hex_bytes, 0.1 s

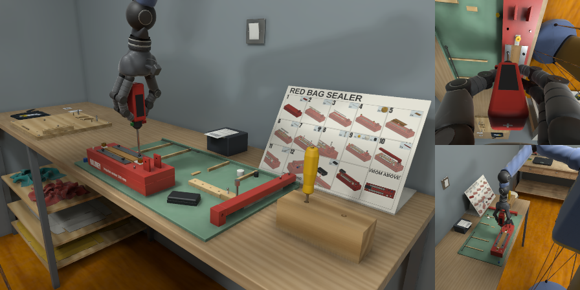R -237 192 938, -15 98 14, -69 0 -72, 35, tips 0 -29 176, 15 29 177, -15 30 177. Camera 406, 0 30 95, 100 0 0

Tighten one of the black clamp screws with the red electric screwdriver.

80A7FD7F97FB7FC7E5DD7800800800800800800800800800
